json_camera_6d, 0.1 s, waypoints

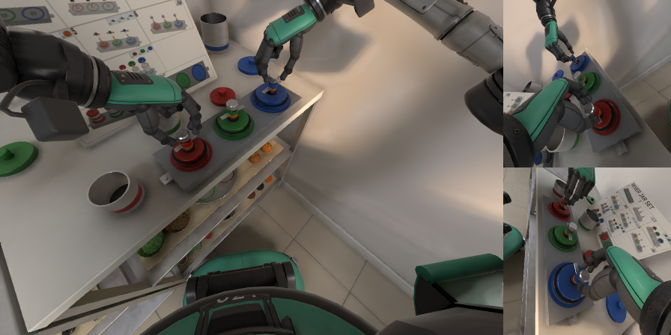R 60 -239 433, -11 50 86, -98 11 -18, 32, tips 15 23 124, 24 70 126, 6 70 125, -10 40 66, -21 39 60. L -136 -67 329, 2 45 89, -73 62 -30, 32, tips 15 -24 124, 23 -71 126, 6 -70 126, -10 -41 66, -21 -38 59. Base. Camera 351, 4 -49 -87
{"right": {"position": [0.060, -0.239, 0.433], "rotation": [0.182, 0.861, -0.474, -0.977, 0.106, -0.183], "gripper": 0.032, "thumb": [0.015, 0.023, 0.124], "index": [0.024, 0.070, 0.126], "middle": [0.006, 0.070, 0.125], "ring": [-0.010, 0.040, 0.066], "little": [-0.021, 0.039, 0.060]}, "left": {"position": [-0.136, -0.067, 0.329], "rotation": [0.685, 0.646, -0.338, -0.729, 0.618, -0.296], "gripper": 0.032, "thumb": [0.015, -0.024, 0.124], "index": [0.023, -0.071, 0.126], "middle": [0.006, -0.070, 0.126], "ring": [-0.010, -0.041, 0.066], "little": [-0.021, -0.038, 0.059]}, "base": [0.000, 0.000, 0.000]}

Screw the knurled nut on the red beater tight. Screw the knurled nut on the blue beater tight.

{"right": {"position": [0.059, -0.239, 0.434], "rotation": [0.623, 0.692, -0.364, -0.777, 0.496, -0.387], "gripper": 0.033, "thumb": [0.015, 0.023, 0.124], "index": [0.024, 0.071, 0.126], "middle": [0.006, 0.070, 0.125], "ring": [-0.010, 0.040, 0.066], "little": [-0.021, 0.039, 0.059]}, "left": {"position": [-0.137, -0.068, 0.330], "rotation": [0.801, 0.532, -0.273, -0.598, 0.723, -0.347], "gripper": 0.033, "thumb": [0.015, -0.023, 0.124], "index": [0.023, -0.070, 0.125], "middle": [0.006, -0.071, 0.125], "ring": [-0.010, -0.041, 0.066], "little": [-0.021, -0.039, 0.059]}, "base": [-0.001, 0.000, -0.001]}
